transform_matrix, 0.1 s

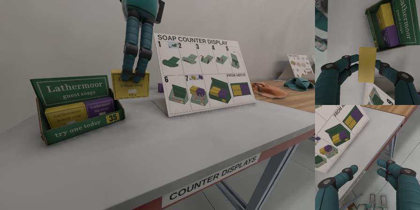R 480 -148 133, 55 33 -77, 11 -94 -33, 42, tips 0 -30 146, 12 29 147, -12 29 147. L 350 222 144, -10 24 -97, 58 80 14, 30, tips 0 23 145, 12 -24 146, -12 -24 146. Base. Head 32 21. Camera 182 48 157, 80 49 -35, 52 -85 0
right matrix: 0.828 0.106 0.550 0.480 -0.101 -0.938 0.332 -0.148 0.551 -0.330 -0.766 0.133; gripper: 0.042; thumb: 0.000 -0.030 0.146; index: 0.012 0.029 0.147; middle: -0.012 0.029 0.147
left matrix: -0.809 0.580 -0.096 0.350 0.546 0.802 0.242 0.222 0.218 0.143 -0.965 0.144; gripper: 0.030; thumb: 0.000 0.023 0.145; index: 0.012 -0.024 0.146; middle: -0.012 -0.024 0.146
base: 0.000 0.000 0.000
head: 0.551 0.359

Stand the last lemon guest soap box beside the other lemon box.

right matrix: 0.828 0.106 0.550 0.480 -0.100 -0.938 0.332 -0.148 0.551 -0.330 -0.766 0.133; middle: -0.012 0.029 0.146
left matrix: -0.809 0.580 -0.096 0.350 0.547 0.802 0.242 0.222 0.217 0.143 -0.966 0.144; gripper: 0.015; thumb: 0.000 0.009 0.141; index: 0.012 -0.013 0.143; middle: -0.012 -0.013 0.143
base: 0.000 0.000 0.057
